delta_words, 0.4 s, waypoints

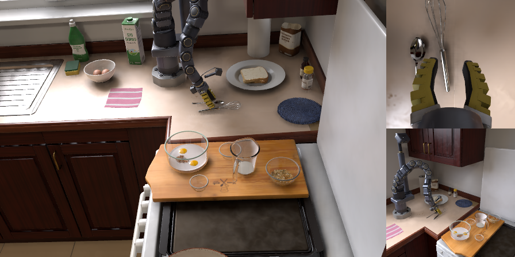R 7 954 1372, 47 88 -5, -12 0 -99, 38. Camera 1929, -4 62 78, 100 7 0

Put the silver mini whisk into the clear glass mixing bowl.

R left 8 down 23 away 7 ccw 12 tipright 2 close 2
